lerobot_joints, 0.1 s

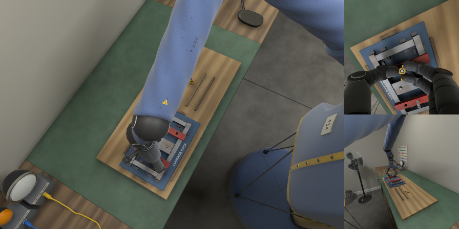R joints 124 1 -122 106 -51 24 -128, 653 158 54, 0 1 -100, 79 -61 0, 6, tips 0 -17 158, 15 12 160, -15 11 160. Torso joints 544. Base. Camera 470 321 992, 16 -33 -93, -95 -32 -5
{"j1.pos": 124.1, "j2.pos": 1.1, "j3.pos": -121.5, "j4.pos": 105.9, "j5.pos": -51.2, "j6.pos": 24.4, "j7.pos": -128.1, "grip.pos": 4, "thumb_x.pos": 0.0, "thumb_y.pos": -17.2, "thumb_z.pos": 158.4, "index_x.pos": 15.2, "index_y.pos": 12.1, "index_z.pos": 159.9, "middle_x.pos": -15.2, "middle_y.pos": 11.4, "middle_z.pos": 159.7, "t1.pos": 544.1, "forward.pos": 0.0, "left.pos": 0.0, "turn_left.pos": 0.0}

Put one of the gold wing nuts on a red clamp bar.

{"j1.pos": 124.3, "j2.pos": 1.2, "j3.pos": -121.4, "j4.pos": 106.0, "j5.pos": -51.3, "j6.pos": 24.5, "j7.pos": -128.0, "grip.pos": 7, "thumb_x.pos": 0.0, "thumb_y.pos": -20.2, "thumb_z.pos": 158.4, "index_x.pos": 15.2, "index_y.pos": 15.1, "index_z.pos": 159.9, "middle_x.pos": -15.2, "middle_y.pos": 14.4, "middle_z.pos": 159.7, "t1.pos": 544.2, "forward.pos": -0.1, "left.pos": -0.1, "turn_left.pos": 0.0}
